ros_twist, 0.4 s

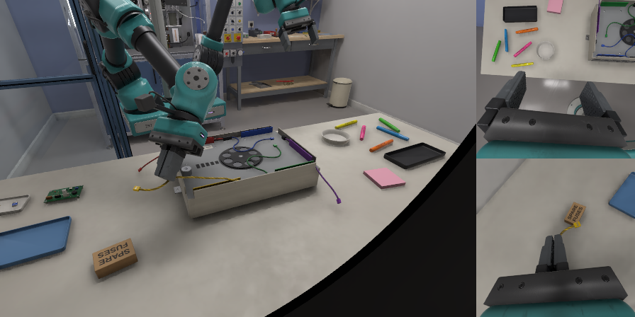R 847 -262 152, 45 -59 -67, -80 -60 0, 2. L 555 326 317, 61 -2 -79, -25 -95 -16, 94. Camera 1254 -341 422, -74 43 -52, 51 86 -1

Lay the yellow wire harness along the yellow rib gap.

right_twist: {linear: {x: -0.027, y: -0.027, z: -0.113}, angular: {x: 0.07, y: 0.05, z: 0.00}}
right_gripper: {position: 0.000}
left_twist: {linear: {x: 0.000, y: 0.000, z: 0.000}, angular: {x: 0.00, y: 0.00, z: 0.00}}
left_gripper: {position: 0.094}
